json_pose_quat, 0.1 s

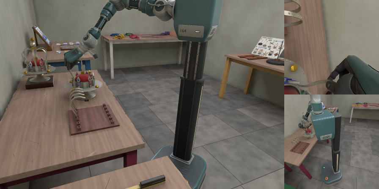R 350 -671 960, -7 -57 -82, 100 -9 -2, 0, tips 15 42 124, 16 55 126, 7 45 64, -10 43 57, -22 42 52. Base. Camera 1093 364 1308, -77 -49 -40, -55 84 3
{"arm": {"position": [0.350, -0.671, 0.960], "rotation": [0.198, 0.700, 0.647, -0.230], "gripper": 0.000, "thumb": [0.015, 0.042, 0.124], "index": [0.016, 0.055, 0.126], "middle": [0.007, 0.045, 0.064], "ring": [-0.010, 0.043, 0.057], "little": [-0.022, 0.042, 0.052]}, "base": [0.000, 0.000, 0.000]}

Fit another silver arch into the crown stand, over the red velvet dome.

{"arm": {"position": [0.347, -0.670, 0.948], "rotation": [0.194, 0.700, 0.647, -0.231], "thumb": [0.023, 0.082, 0.097], "index": [0.026, 0.012, 0.097], "middle": [0.007, 0.045, 0.063], "ring": [-0.010, 0.043, 0.056], "little": [-0.021, 0.042, 0.051]}}
